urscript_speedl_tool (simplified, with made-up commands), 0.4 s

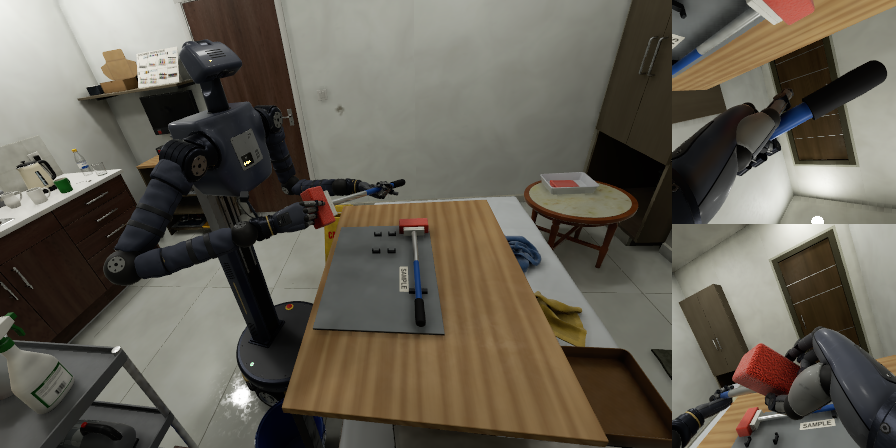R -123 424 825, 61 29 73, 76 -47 -45, 28, tips 16 15 124, 14 72 126, 6 45 63, -10 43 56, -22 41 51. L 154 491 1106, 80 -59 -7, -48 -71 52, 0, tips 64 -97 79, 22 -39 61, 6 -39 53, -12 -37 47, -28 -40 60. Base. Camera 1583, -7 51 86, 99 14 0

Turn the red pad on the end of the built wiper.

right: speedl(in_tool([0.000, 0.000, 0.000, 0.00, 0.00, 0.00]), a=5)
right: rq_move(150)
right: set_thumb([-0.002, -0.014, 0.000])
right: set_index([-0.001, 0.032, 0.000])
right: set_middle([0.000, -0.003, 0.015])
right: set_ring([0.000, -0.006, 0.011])
right: set_little([-0.001, -0.003, 0.007])
left: speedl(in_tool([0.000, 0.000, 0.000, 0.00, 0.00, 0.00]), a=5)
left: rq_move(255)
left: set_thumb([0.000, 0.000, 0.000])
left: set_index([0.000, 0.000, 0.000])
left: set_middle([0.000, 0.000, 0.000])
left: set_ring([0.000, 0.000, 0.000])
left: set_little([0.000, 0.000, 0.000])
set_base([0.000, 0.000, 0.000])
